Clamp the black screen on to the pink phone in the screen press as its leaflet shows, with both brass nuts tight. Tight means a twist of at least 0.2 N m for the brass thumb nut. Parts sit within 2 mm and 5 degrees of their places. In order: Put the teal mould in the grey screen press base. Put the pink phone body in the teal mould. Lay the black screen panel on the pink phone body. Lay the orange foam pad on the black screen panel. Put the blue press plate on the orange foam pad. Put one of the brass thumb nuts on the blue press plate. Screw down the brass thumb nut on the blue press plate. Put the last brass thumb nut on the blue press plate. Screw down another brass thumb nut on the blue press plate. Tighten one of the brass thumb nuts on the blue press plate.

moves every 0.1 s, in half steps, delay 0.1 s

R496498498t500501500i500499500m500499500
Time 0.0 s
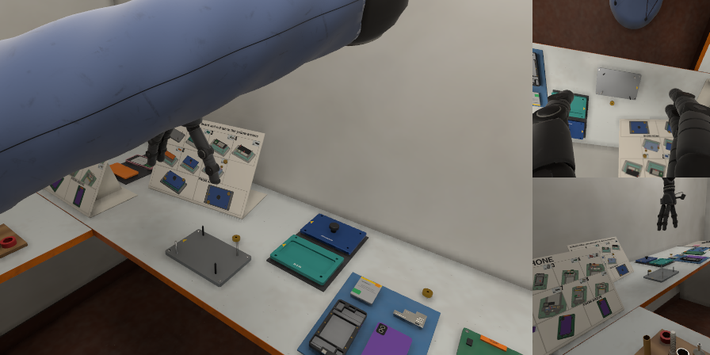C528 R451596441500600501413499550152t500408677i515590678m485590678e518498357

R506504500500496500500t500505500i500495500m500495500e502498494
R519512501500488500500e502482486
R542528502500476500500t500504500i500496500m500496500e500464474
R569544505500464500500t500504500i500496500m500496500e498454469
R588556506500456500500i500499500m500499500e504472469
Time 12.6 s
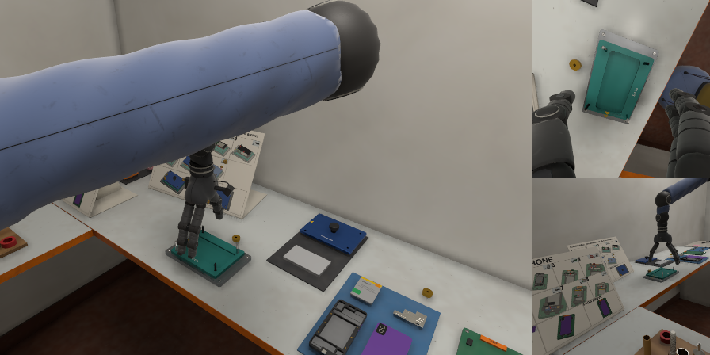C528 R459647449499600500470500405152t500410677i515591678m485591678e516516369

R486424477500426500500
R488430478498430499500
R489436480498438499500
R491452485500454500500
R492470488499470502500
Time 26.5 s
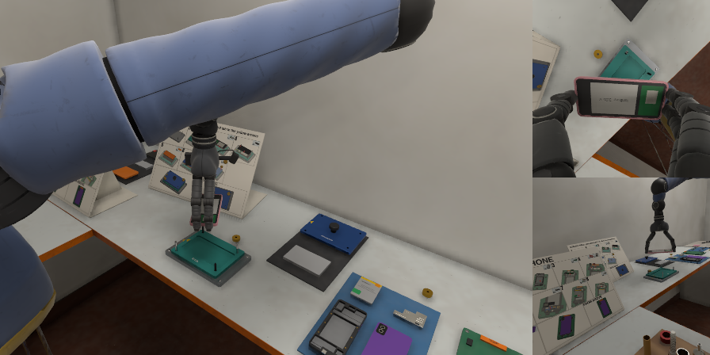C528 R462632454500600499501499400144t500416678i515582679m485582679e541505396

R498500499500510500500
R497502497500520500500
R497508497501540498500
R497512497501556498500
R494516498500566500500e504516500
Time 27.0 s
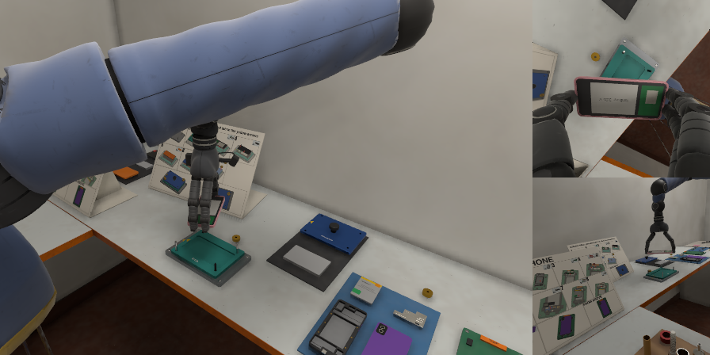C528 R462633454500600499485499401144t500416678i515582679m485582679e542507396

R494518498500570500500
R497520497500572500500
R497520497501572498500
R497518497501572498500e507524499
R497518497500572500500e506518496
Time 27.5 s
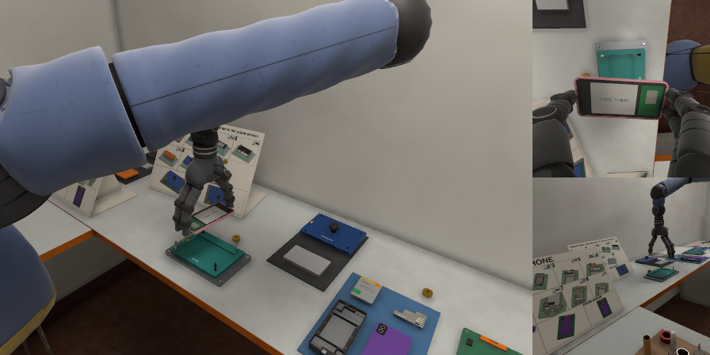C528 R461639454499600499428499430144t500416678i515582679m485582679e543512397

R497518497502572501500e508520492
R497518497501572498500e508524497
R497518497501572498500t500520504i500483504m500483504e508524497
R496518498500574500500e505522498
R497518497500574500500e506522496
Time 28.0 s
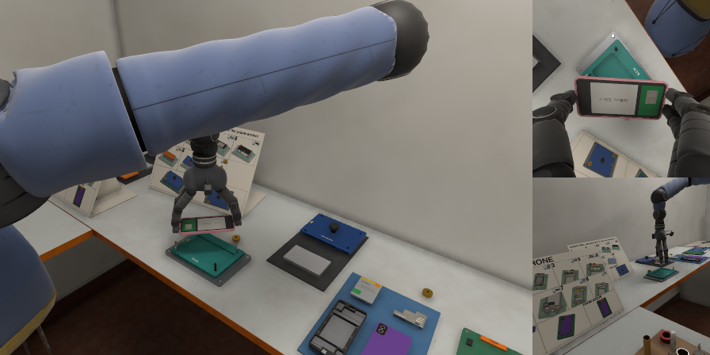C528 R461645453499600500401499490144t500416678i515582679m485582679e543517398

R497520497500570500500e506524496
R497524497503564499500e505526498
R497526497503556499500
R495538496500538500500
R496546498500520500500
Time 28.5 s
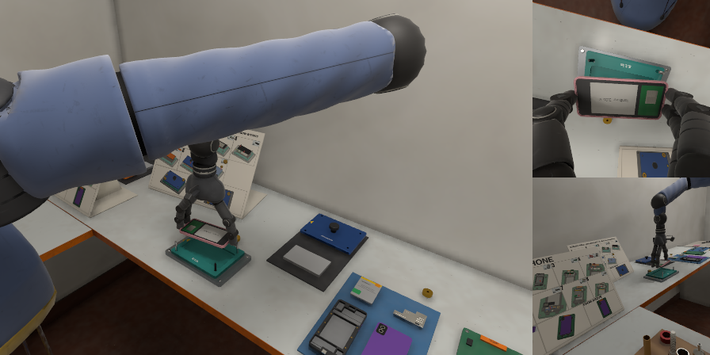C528 R461651453499600501413499550144t500415677i515582679m485582679e544522399

R496544498500508500500
R498536499
R499524497e499514502
R497512497
R496502498
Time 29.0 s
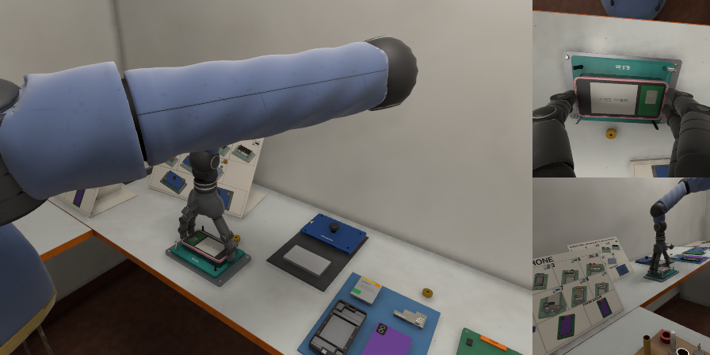C528 R461663453499600500418499558144t500415677i515582679m485582679e543530401

hold
hold
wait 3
R497496497
hold
R499496497
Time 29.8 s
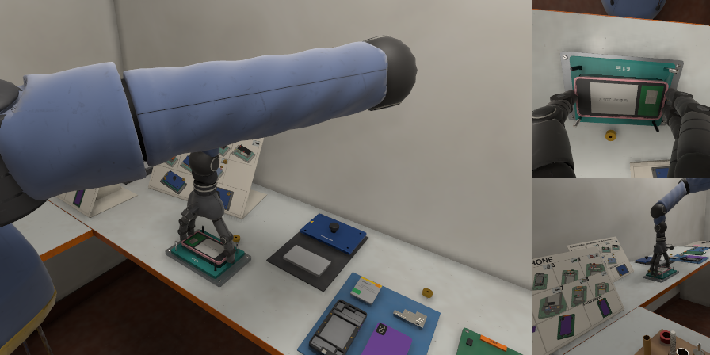C528 R461663453499600501418499558144t500415677i515582679m485582679e543530401

hold
hold
R496498498500502500500
R496500498
R496502498500502500500
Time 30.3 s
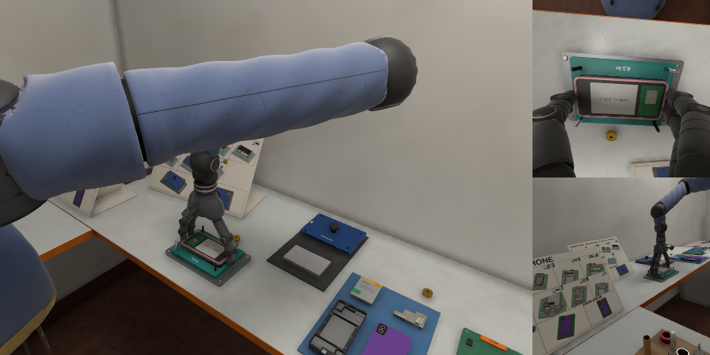C528 R461663452499600501419499558144t500415677i515582679m485582679e544530401

R496504498t500515503i500487503m500487503
Rt500505501i500496501m500496501
Rt500499500i500501500m500501500
Rt500498500i500502500m500502500
Rt500497500i500503500m500504500
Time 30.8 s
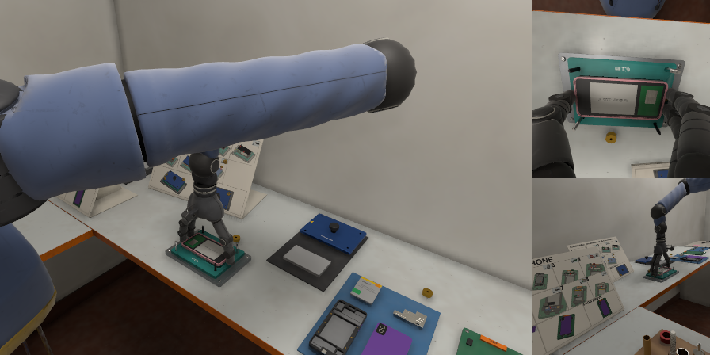C528 R461664452499600500419499559147t500413677i515583679m485583679e543531402

Rt500497500i500504500m500504500
Rt500496500i500505500m500505500
Rt500497500i500504500
Rm500502500
Ri500501500
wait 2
R498488499
R498476499
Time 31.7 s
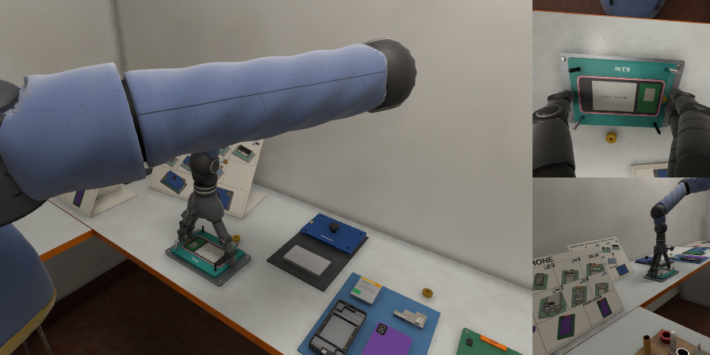C528 R461664452499600501419499559152t500408677i515591678m485590678e544531401

R496456498501502498500
R496440498501506498500
R497422501500516500500e504456480
R498414499498526499500e504450480
R498412499498534499500e502452479
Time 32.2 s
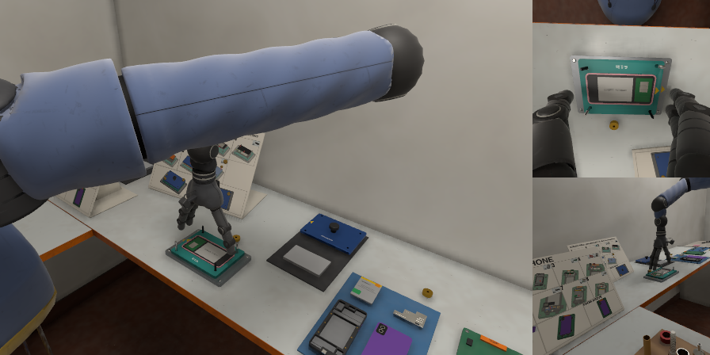C528 R461652452499600501422499563152t500408677i515591678m485590678e544524399

R498420499498536499500e499456482
R497438501498528499500e499470487
R497458501498518499500
R496482498498508499500
hold
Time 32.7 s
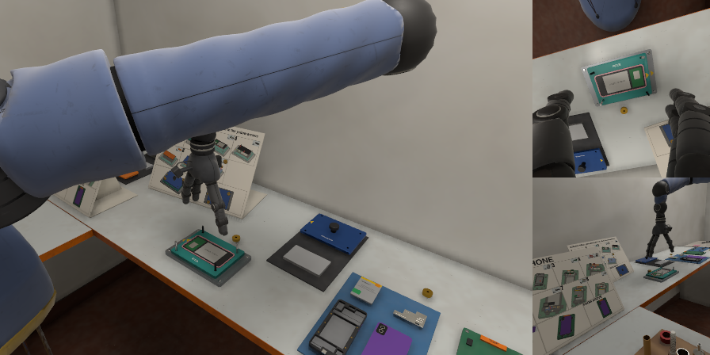C528 R461634452500600500441499581152t500408677i515591678m485590678e544513395

hold
hold
R498496499 B505499508
B516496522
B527494537
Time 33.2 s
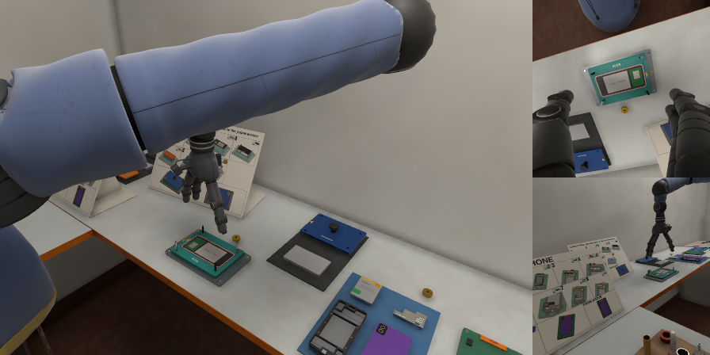C528 R460634453500600500441500581152t500408677i515591678m485590678e544513397

B536492550
B542491559
B546491563
B546492563
B542492559
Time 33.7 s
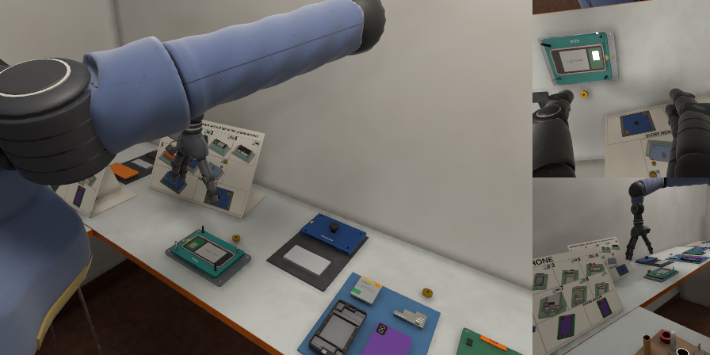C528 R446634488500600500428500569152t500408677i515591678m485590678e538513448

B535493550
B526494536
B515497521
hold
hold
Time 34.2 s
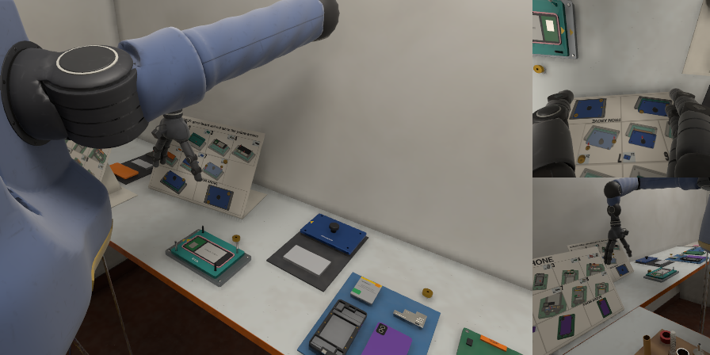C528 R428634514500600499418500557152t500408677i515591678m485590678e526512488

hold
hold
hold
R488494513t500501500i500499500m500499500
R475484524
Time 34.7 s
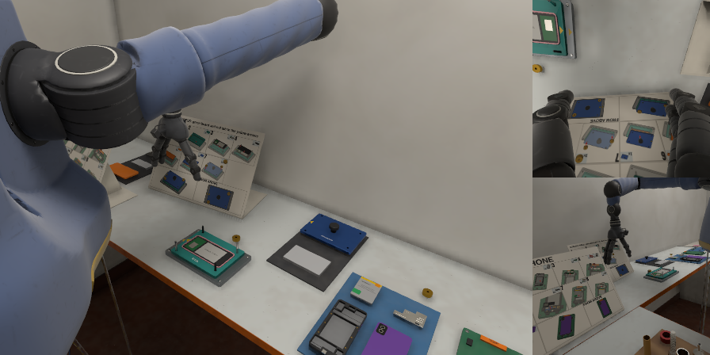C528 R428634514500600500418500557152t500408677i515591678m485590678e526513489

R455474546e453464530
R438468566e431444541
R429464579e423452544
R425464582e425474545
R423468581e425484545
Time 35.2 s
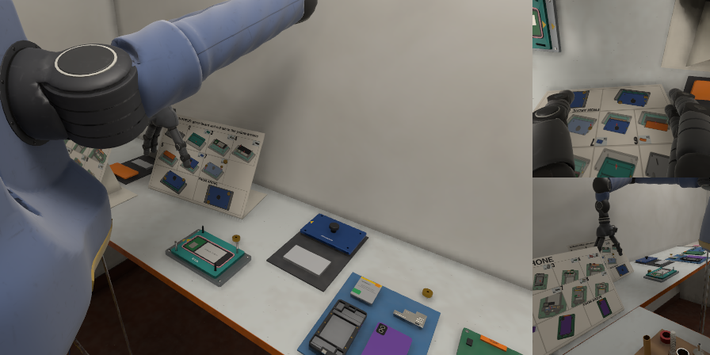C528 R416628528500600500418500557152t500409677i515590678m485589678e511503498

R421472578e421488545
R415482571e414496547
R407490568e409502547
R404496564e406508546
R405498563e405510541
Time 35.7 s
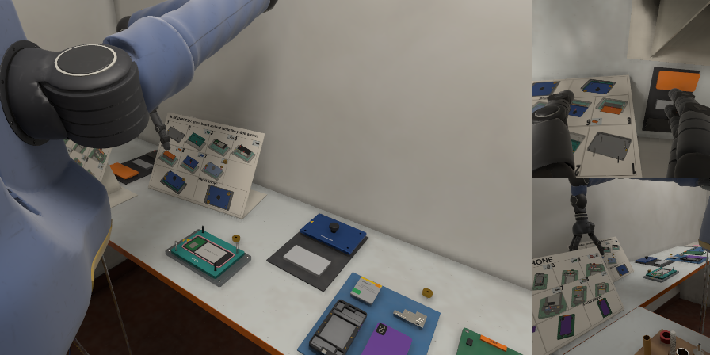C528 R394622549500600499418501557152t500409677i515590678m485589678e488499511

R407498563e405510537
R407498563e404512534
R407498563e398514532
R409500564e400518528
R427508567e413522523
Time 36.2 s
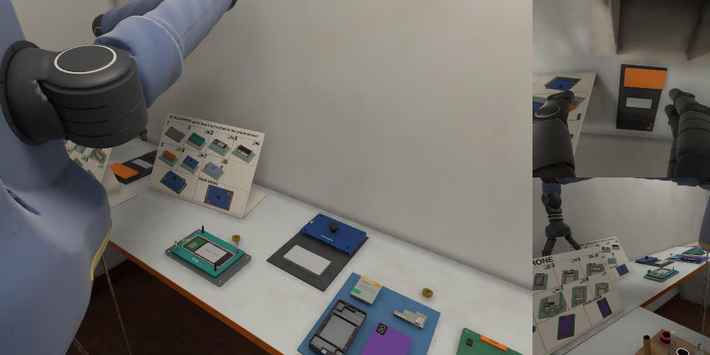C528 R370623566500600499418501557152t500409677i515590678m485589678e461501520

R454518570e430528519
R492536572e457536515
R522550578e475544514
R541558579e483552515
R547560580e488560514
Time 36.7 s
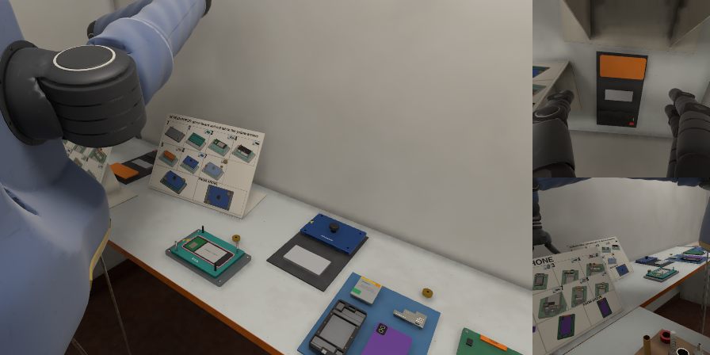C528 R361630586500600499418501557152t500409677i515590678m485589678e444508525

R550564579e490566513
R553566576e488570513
R558566569e487562510
R561566562
R555562551504502502500
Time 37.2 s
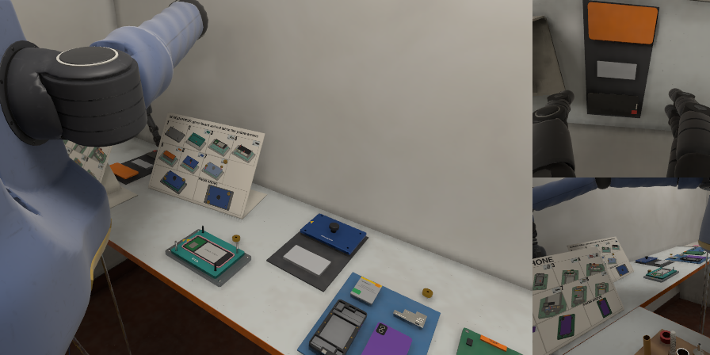C528 R374647607500600499417500556152t500409677i515590678m485589678e440523528

R545558538
R530544521504500500500
R517528507
R506510500
hold
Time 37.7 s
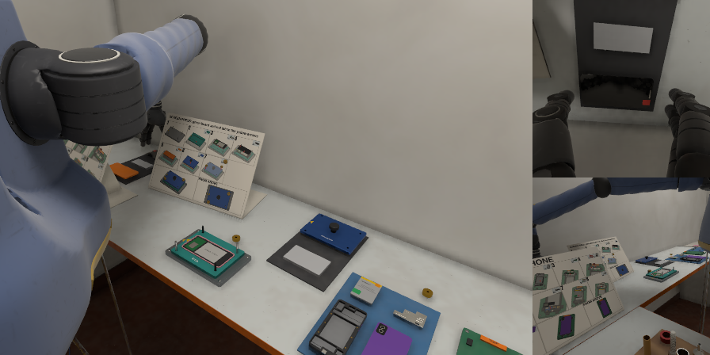C528 R384661616499600500418499557152t500409677i515590678m485589678e440533529

hold
hold
hold
R498498499
hold
hold
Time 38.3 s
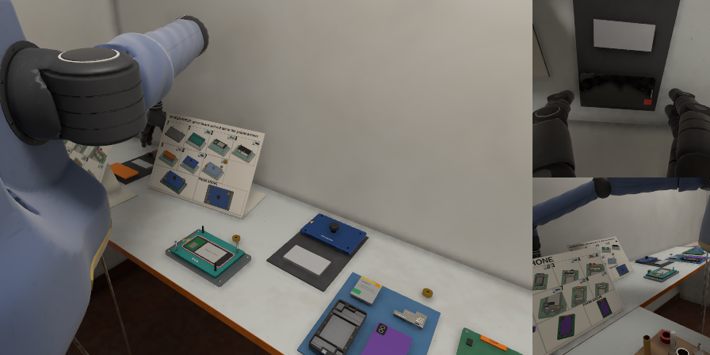C528 R384661617499600501418499557152t500409677i515590678m485589678e440534529

hold
R501504492
R505512489
R505524489
R503528493
R500524494
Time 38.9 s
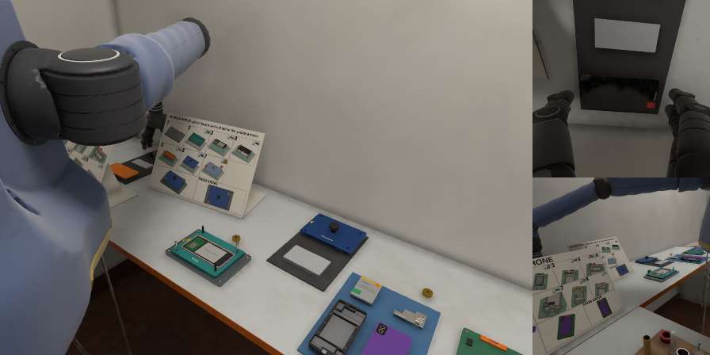C528 R385664615499600501418499557152t500409677i515590678m485589678e442536529

R499516497
R499506497
hold
Rt500504500i500496500m500496500
Rt500505500i500495500
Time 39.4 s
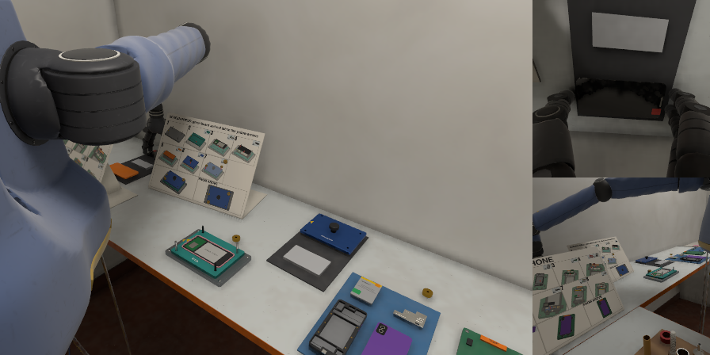C528 R385669615499600501418499557152t500409677i515590678m485589678e442538529

Rm500496500
Rt500504500i500496500m500496500
Rt500503500i500496500m500496500
Rt500503500i500496500m500496500
Rt500503500i500496500m500496500
R499492497t500499500i500496500
R499486497t500501501i500499500m500499500
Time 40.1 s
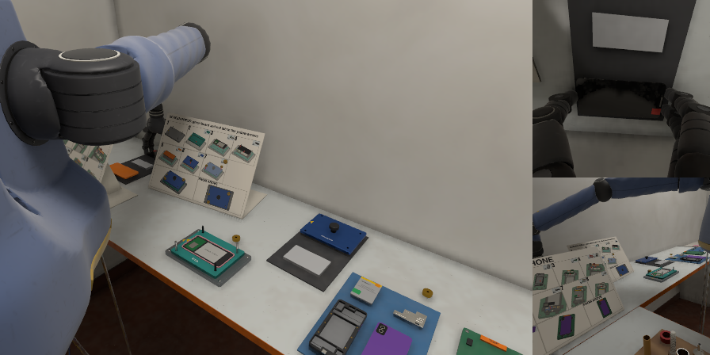C528 R385669615499600501418499557142t500416677i515581678m485581678e442538529

R499470497t500506502i500498501m500498501e493484501
R499458497t500511503i500496501m500496501
R498456499i500494502m500495502
R497470497t500509502i500492502m500492502
R499482497
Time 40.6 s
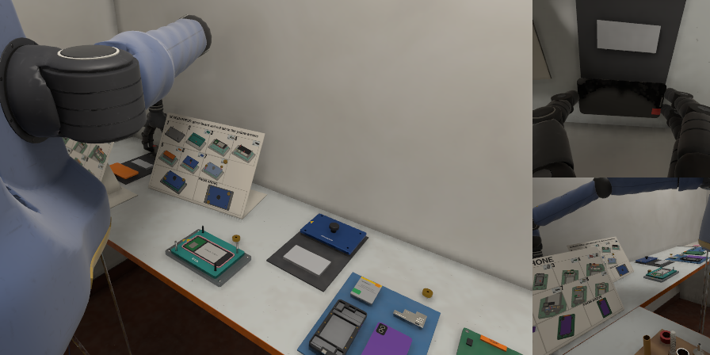C528 R385662615499600501418499557140t500418677i515580678m485580678e443533529

R499492497
hold
hold
R494486493
R486470488
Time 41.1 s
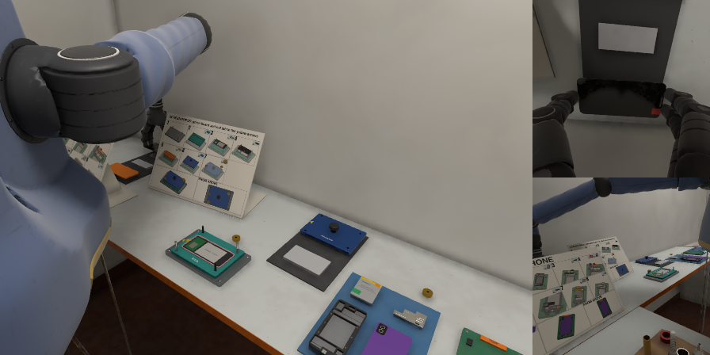C528 R385660615499600501418499557140t500418677i515580679m485580679e443532529

R471454477
R455442467
R444438453
R439440443e489462495
R442440437
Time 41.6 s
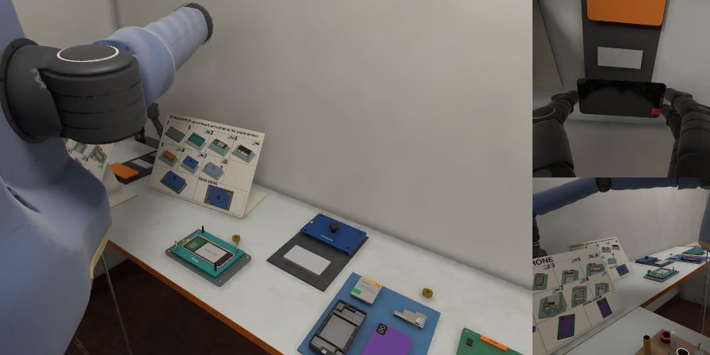C528 R377648608499600501418499557140t500418677i515580679m485580679e444524528

R446440430
R452438426
R456440423
R460442423e503466493
R463444422e501464492
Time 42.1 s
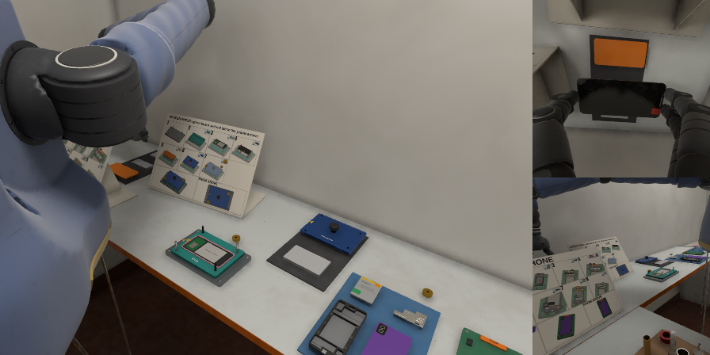C528 R363633590499600502418498557140t500418677i515580679m485580679e447513526

R481450425
R507464430
R543480433
R568490435e580496483
R582496438e589494478
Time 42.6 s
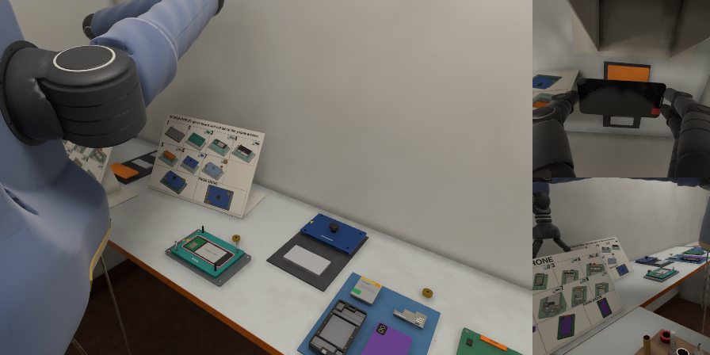C528 R362623571499600502418498557140t500418677i515580679m485580679e456505522

R584498437e590496474
R582498437e589500472
R582498437e591504468
R582498438e588502465
R582500437498498499500e587504462
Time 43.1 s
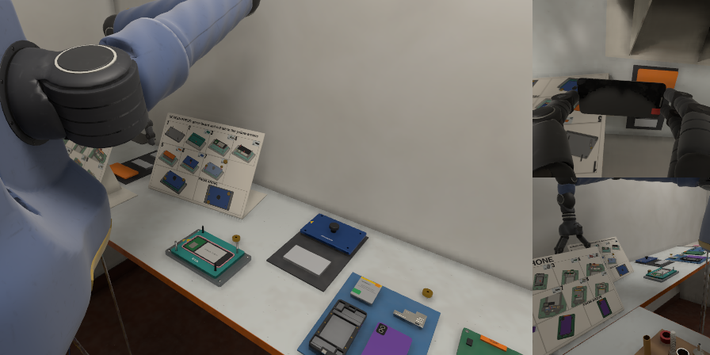C528 R384622555499600502418498557139t500418677i515580679m485580679e481503515

R579506433498494499500e583506461
R576514432496488498500e579510461
R571520428496484498500e577514460
R567522426498480499500e573518459
R568526424498478499500e574522457
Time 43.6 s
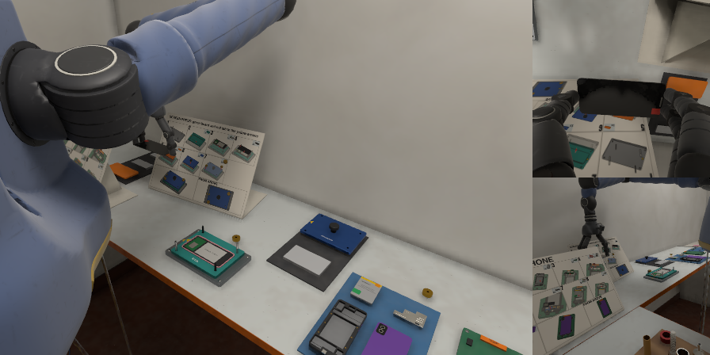C528 R406625538498600501414498550139t500418677i515580679m485580679e503504504

R568526424498478499500e573524454
R565524427498480499500e569522453
R560522434498482499500e562524454
R544516451499486497500e547516465
R526510468499490497500
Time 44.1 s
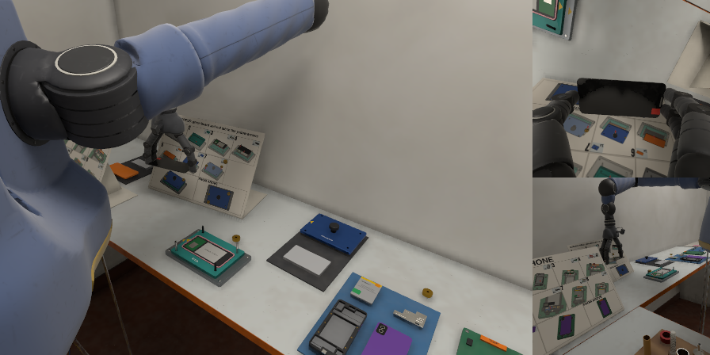C528 R423633519498600500406498533139t500418677i515580679m485580679e522509491

R509502484
hold
R499498497500500500500
hold
hold
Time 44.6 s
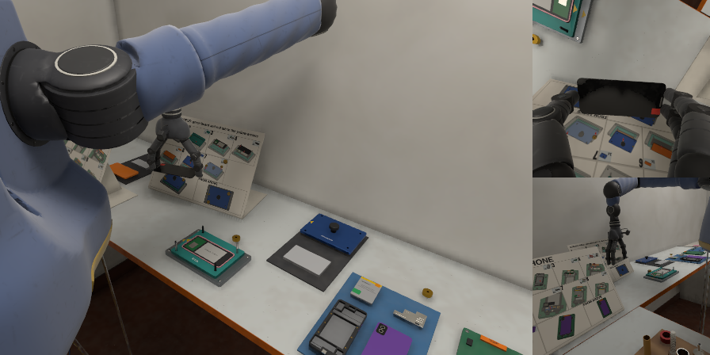C528 R427634515499600500404499529139t500418677i515580679m485580679e525510489

B494502492
B483505476
B471509459
R498490488 B461512445
B455515436
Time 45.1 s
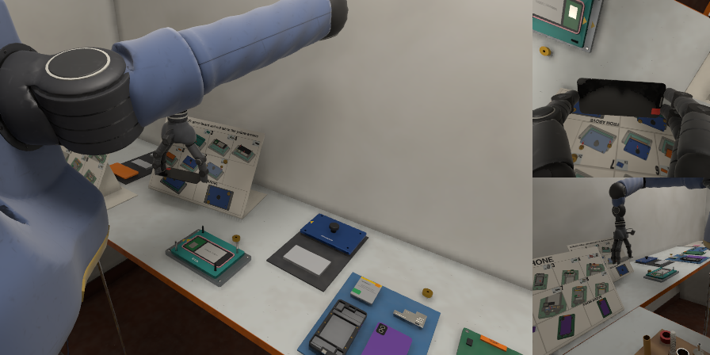C528 R435635505499600499406499535139t500418677i515580679m485580679e531510471

B453516433
B454515435
B460513442
B468510454
B479506471
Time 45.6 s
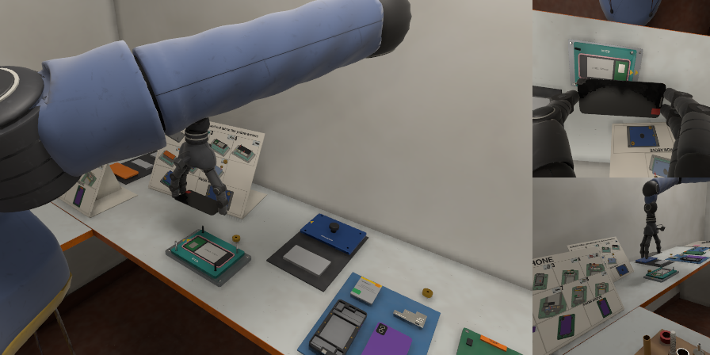C528 R456634463499600501417499555139t500418677i515580679m485580679e542510411

hold
hold
hold
hold
hold
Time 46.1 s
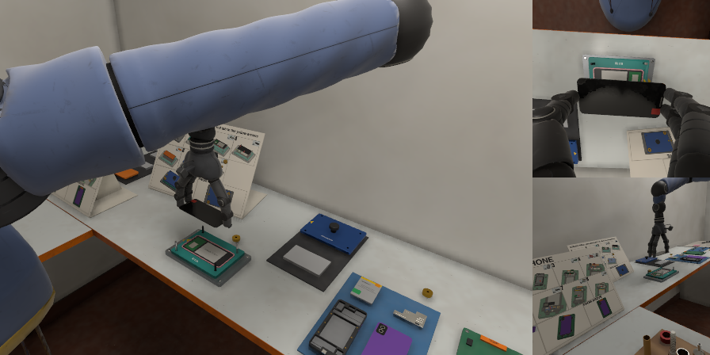C528 R460635455499600500420499560139t500418677i515580679m485580679e542511396

hold
Ri500491502
hold
hold
hold
